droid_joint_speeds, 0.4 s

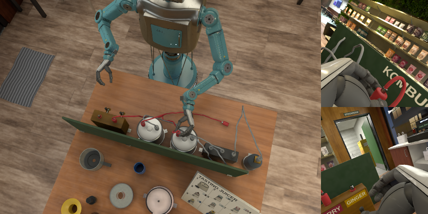R joints 5 48 -15 130 -8 -48 124, 526 -268 993, 73 56 -40, 65 -75 14, 31, tips 15 24 124, 21 70 125, 4 70 126. L joints 48 33 -44 89 -21 -46 151, 714 239 1017, 85 -48 -19, -50 -86 -5, 17, tips 17 -31 124, 22 -63 126, 3 -63 125. Torso joints 297. Base. Camera 1039 300 2409, -30 -14 -94, -29 96 -5

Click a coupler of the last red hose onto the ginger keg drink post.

[0.00, 0.00, 0.00, 0.00, 0.00, 0.00, 0.00, 0.68, 0.000, 0.000, 0.000, 0.000, 0.000, 0.000, 0.000, 0.000, 0.000, -0.09, -0.07, 0.09, -0.06, -0.09, 0.08, -0.02, 0.98, 0.000, 0.000, 0.000, 0.000, 0.000, 0.000, 0.000, 0.000, 0.000, -0.001, 0.000, 0.000, 0.000]
